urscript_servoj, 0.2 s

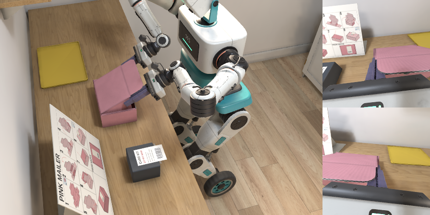R joints 123 14 -121 139 -131 91 139, 456 -92 115, 85 -9 -52, -13 -99 -5, 2. L joints 107 40 -112 143 -150 86 110, 476 119 117, 86 -9 -51, -8 -100 5, 2. Torso joints 267. Base. Camera 748 1175 1199, -26 -65 -72, -93 37 1
servoj([2.1401, 0.2458, -2.1047, 2.4183, -2.2826, 1.5926, 2.4233]) # right
rq_move(251) # right
servoj([1.8614, 0.7031, -1.9535, 2.5042, -2.6243, 1.4958, 1.9205]) # left
rq_move(251) # left
set_torso([0.267])
set_base([0.000, 0.000, 0.0000])

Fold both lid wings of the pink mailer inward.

servoj([2.1401, 0.2479, -2.1017, 2.4159, -2.2778, 1.5905, 2.4185]) # right
rq_move(255) # right
servoj([1.8623, 0.7037, -1.9508, 2.5025, -2.6182, 1.4940, 1.9168]) # left
rq_move(255) # left
set_base([0.000, 0.000, -0.0004])
